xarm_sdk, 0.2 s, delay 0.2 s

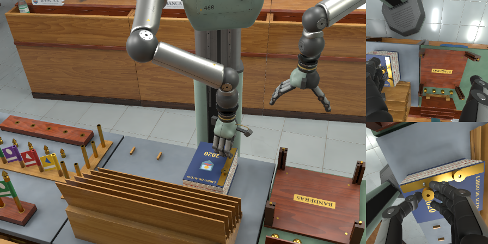R 447 -26 139, 0 0 -100, 83 -55 0, 21, tips 0 -18 145, 23 13 146, 0 21 148, -23 13 145. L 427 226 303, -2 -4 -100, 38 92 -4, 126, tips 0 93 134, 23 -90 136, 0 -91 136, -23 -91 136. Base. Camera 1560 -166 1165, -78 -1 -62, 4 100 -6
right.set_servo_cartesian([447.4, -25.6, 139.4, 179.8, 0.1, 56.3])
right.set_gripper_position(140)
right.move_thumb(0.0, -17.8, 145.5)
right.move_index(23.0, 13.2, 145.8)
right.move_middle(0.0, 20.6, 147.5)
right.move_ring(-23.0, 13.1, 145.4)
left.set_servo_cartesian([427.1, 225.5, 302.6, -177.6, -0.4, 157.6])
left.set_gripper_position(850)
left.move_thumb(0.0, 92.6, 134.2)
left.move_index(23.0, -90.4, 135.9)
left.move_middle(0.0, -90.7, 135.8)
left.move_ring(-23.0, -90.6, 135.5)
base.move(0.0, 0.0, 0.0)

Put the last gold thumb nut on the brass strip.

right.set_servo_cartesian([447.6, -26.4, 136.7, 179.5, -0.4, 56.3])
right.set_gripper_position(38)
right.move_thumb(0.0, -14.0, 144.3)
right.move_index(23.0, 13.1, 145.5)
right.move_middle(0.0, 11.8, 145.0)
right.move_ring(-23.0, 13.0, 145.3)
left.set_servo_cartesian([427.1, 224.7, 302.8, -177.7, -0.4, 157.6])
left.move_thumb(0.0, 92.7, 134.3)
left.move_index(23.0, -90.3, 135.9)
left.move_middle(0.0, -90.2, 136.4)
left.move_ring(-23.0, -90.5, 135.6)
